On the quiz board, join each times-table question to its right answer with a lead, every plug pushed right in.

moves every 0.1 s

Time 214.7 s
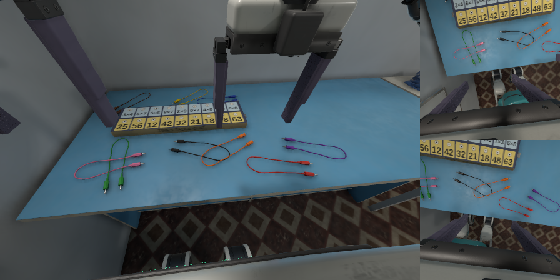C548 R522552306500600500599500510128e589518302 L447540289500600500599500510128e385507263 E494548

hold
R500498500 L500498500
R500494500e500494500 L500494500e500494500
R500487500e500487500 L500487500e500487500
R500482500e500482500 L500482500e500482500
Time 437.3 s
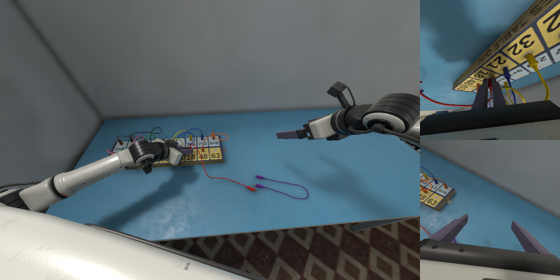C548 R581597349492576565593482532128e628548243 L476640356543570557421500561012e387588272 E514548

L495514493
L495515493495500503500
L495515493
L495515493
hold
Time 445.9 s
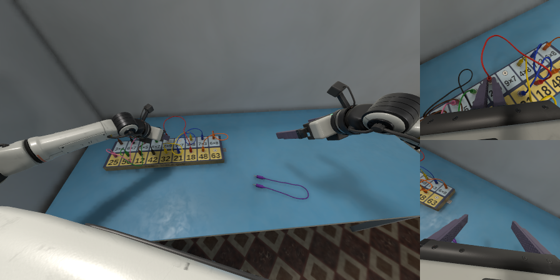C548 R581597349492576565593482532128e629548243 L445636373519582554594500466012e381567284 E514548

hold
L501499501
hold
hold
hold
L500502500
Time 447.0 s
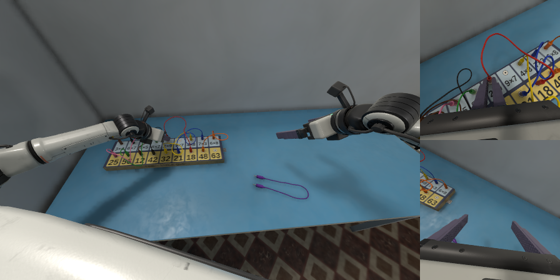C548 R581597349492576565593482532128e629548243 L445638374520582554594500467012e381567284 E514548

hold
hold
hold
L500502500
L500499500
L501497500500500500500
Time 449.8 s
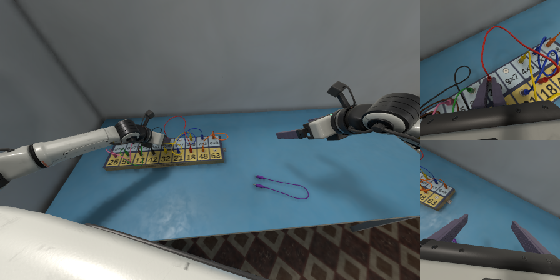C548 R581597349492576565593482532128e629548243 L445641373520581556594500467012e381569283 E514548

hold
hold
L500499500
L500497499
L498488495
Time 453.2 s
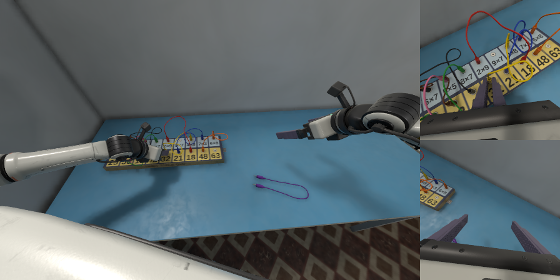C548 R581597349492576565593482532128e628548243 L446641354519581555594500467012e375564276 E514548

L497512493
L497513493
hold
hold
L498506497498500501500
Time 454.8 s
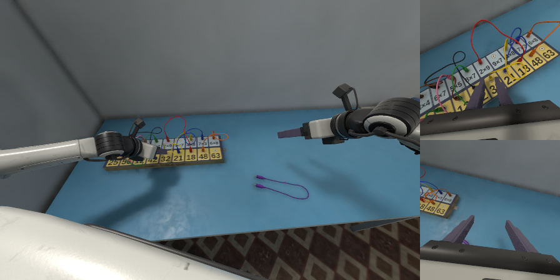C548 R577601345485578560599508515088e629550241 L444631350519581555594501466029e371556272 E514548

R482521478483529537460 L480450483502499500500
R481521478481529537460 L474452484503499500500
R481522478479530535470 L467457488504499501500
R481523478476530533500 L462463493505499501500e496448457
R481524479474529532500 L464475498505499500500
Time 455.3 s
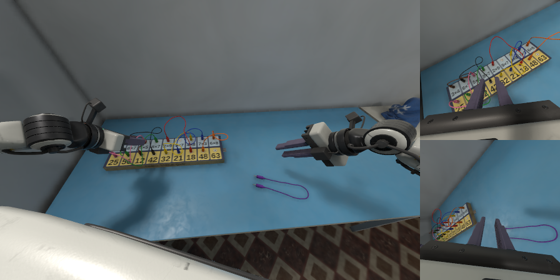C548 R567613332460579546562560450029e630557236 L428606342517577561595504468029e365527254 E514548

R481525478472529530500 L470487501504498500500
R481527478470528528500 L482496502
R481530479469528526500 L493499501501500500500
R482534479467527524500e495513503
R483537479467525522500
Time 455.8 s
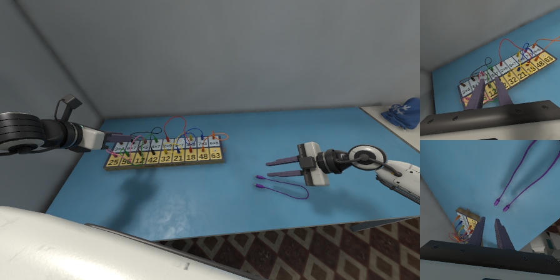C548 R557629320439575528493530405029e628564235 L420603343517574565595505470029e366520246 E514548

R487536485474519516500
R492531490484511509500
R497518495493505504500
R500507499
hold
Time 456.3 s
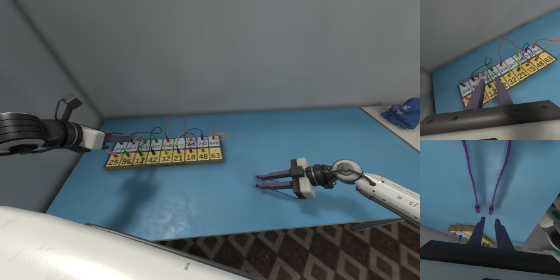C548 R553642316432570521471500404029e625571236 L420603343516575565595505470029e366520246 E514548

R500500500
R500500500
hold
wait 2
R501509500500498499500
R502518499499497499500
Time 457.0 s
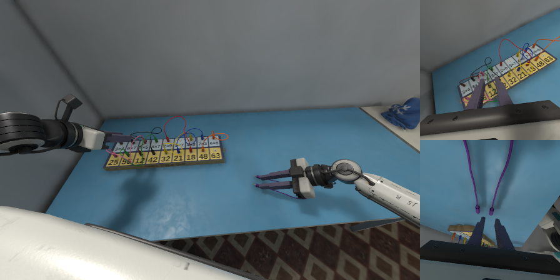C548 R553644316432571520472501404029e625571236 L420603343516575565595505470029e366520247 E514548

R502517498
R501512499
R500506500
hold
hold
R500500500500500500471
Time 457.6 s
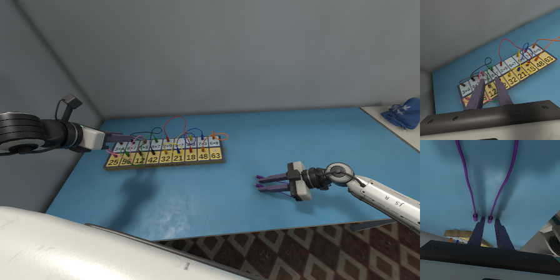C548 R554649315432571519473500404029e623574237 L420603343516575565595505470029e366520246 E514548

hold
hold
hold
hold
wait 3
R499487497502499499500
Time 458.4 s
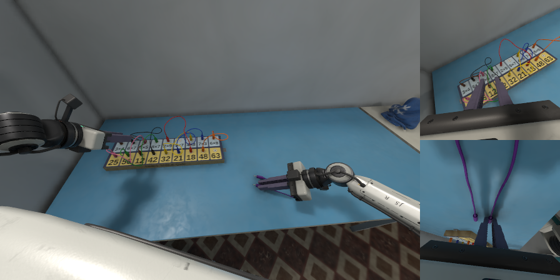C548 R554649315432571519473500404012e623574237 L420603343516575565595505470029e366520246 E514548

R497474493505498496500
R490466484512494490500
R483465475518491485500
R480470476521489483500
R478477481521487482500
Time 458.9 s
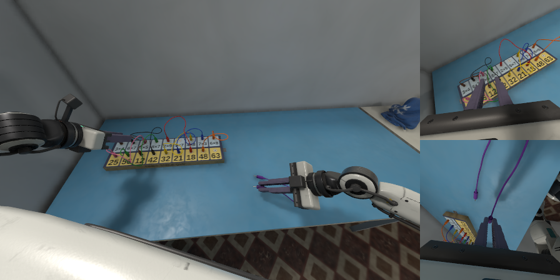C548 R547633306445578531488529405012e630563229 L420603343516574565595505470029e366520247 E514548

R476483489520485478500
R474486497520484475500
R472488509521483471500
R470490521520482468500
R469492533518483467500e449510576
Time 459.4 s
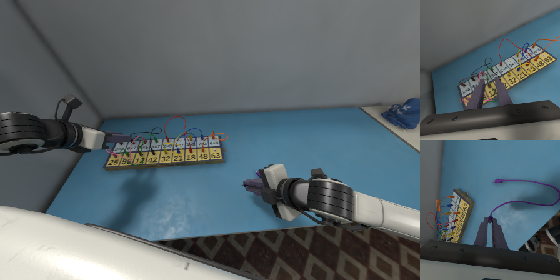C548 R532625307474583549539556427012e620569249 L420602343516575565595505470029e366520247 E514548

R469496541515484467500
R470500547511484468500
R471502551508486469500
R473505554506488472500
R475509555504489474500
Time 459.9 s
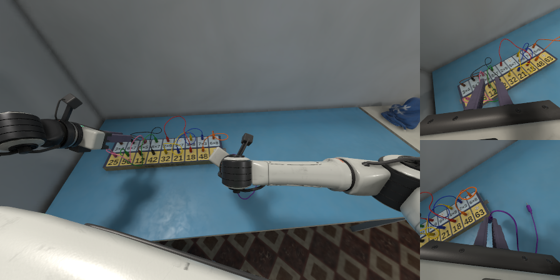C548 R516625334507578563583530454012e585564281 L420602343516575565595505470029e366520246 E514548

R477513554503490477500
R480516551502491480500
R486519538501493486500
R491520524500496492500
R496515511500498497500
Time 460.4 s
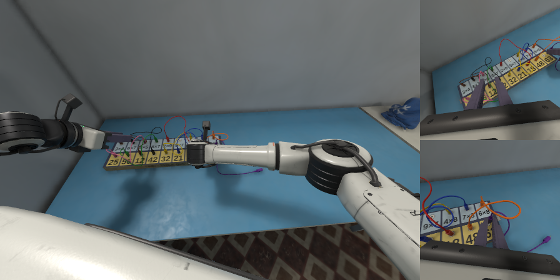C548 R507634357524570567594501466012e558563287 L420602343516575565595505470029e366520246 E514548

R499508502
hold
R501502500
hold
hold
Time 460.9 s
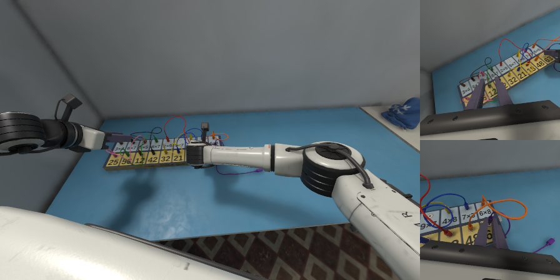C548 R507636358523570567594500467012e557564286 L420602343516575565595505470029e366520246 E514548

hold
hold
R500503500499500500500
R501505501
R500505501
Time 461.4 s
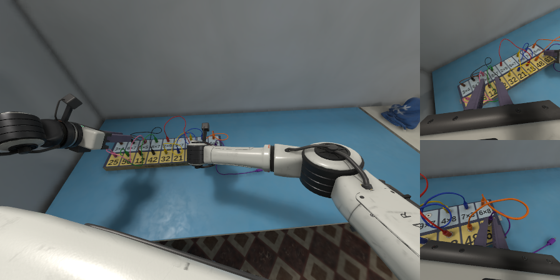C548 R507637358524571566594500467012e557564286 L420602343516575565595505470029e366520246 E514548

R500505500
R500506499
R500508499
R500509499
hold
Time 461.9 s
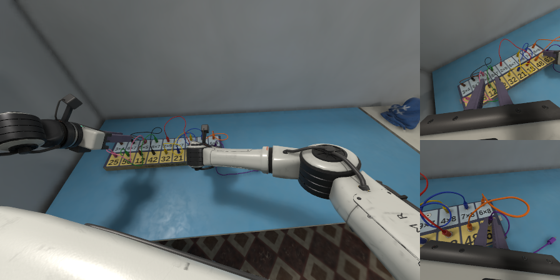C548 R507638359524569568594500466012e556565286 L420602343516574565595505470029e366520247 E514548

R500509499
hold
hold
hold
R500497500
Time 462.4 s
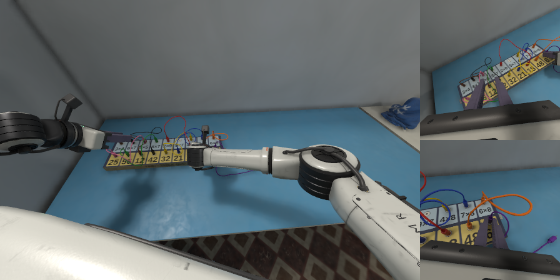C548 R507639358523571567594500467012e556566286 L420602343516575565595505470029e366520247 E514548

R500493500
hold
R499496499
R499501499
R499504499
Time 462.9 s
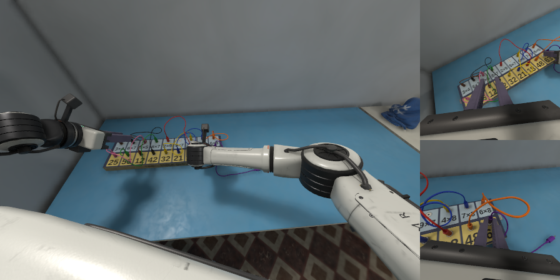C548 R507638358523571567594500467012e556565286 L420602343516575565595505470029e366520246 E514548

R500505499
R500506498
R499505498
hold
hold
